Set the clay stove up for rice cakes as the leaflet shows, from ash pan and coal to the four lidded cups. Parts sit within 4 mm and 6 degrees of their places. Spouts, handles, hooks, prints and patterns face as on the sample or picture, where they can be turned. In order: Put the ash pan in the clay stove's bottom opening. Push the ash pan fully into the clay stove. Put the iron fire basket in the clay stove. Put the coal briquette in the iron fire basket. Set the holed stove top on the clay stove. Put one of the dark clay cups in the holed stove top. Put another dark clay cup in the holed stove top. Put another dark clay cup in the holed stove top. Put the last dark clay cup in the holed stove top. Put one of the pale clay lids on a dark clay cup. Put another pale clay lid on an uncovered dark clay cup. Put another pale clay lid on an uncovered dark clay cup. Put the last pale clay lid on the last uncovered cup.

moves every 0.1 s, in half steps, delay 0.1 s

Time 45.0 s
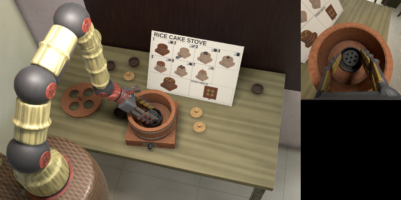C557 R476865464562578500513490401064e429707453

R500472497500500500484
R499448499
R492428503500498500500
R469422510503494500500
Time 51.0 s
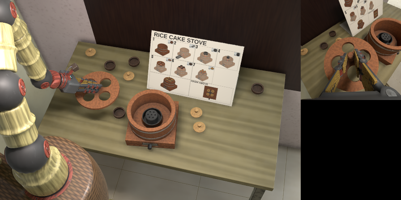C557 R421839486557575535553500415021e384684443

R593462457503508497500
R598482454500506497500
R598494454500506497500
R598498454501508499500
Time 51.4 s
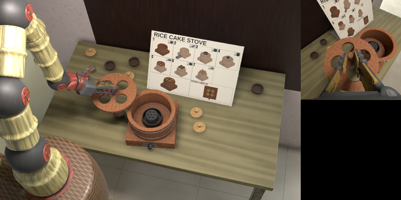C557 R442836477558574533549500413021e400681437

R598500454501508499500
R600504452500508497500
R597506455500508497500
R586504459500508500500
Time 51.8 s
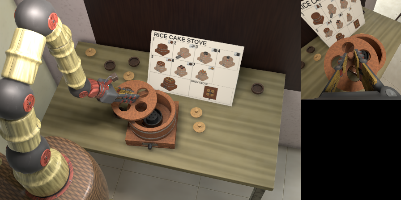C557 R461838469560574530545500411021e412683434

R572502465
R550500475500504497500
R529498486
R512494495
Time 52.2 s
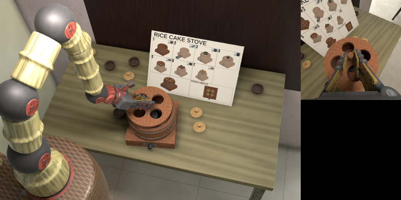C557 R476840463561574528542500409021e426685430

Re515504522
hold
hold
R499502499
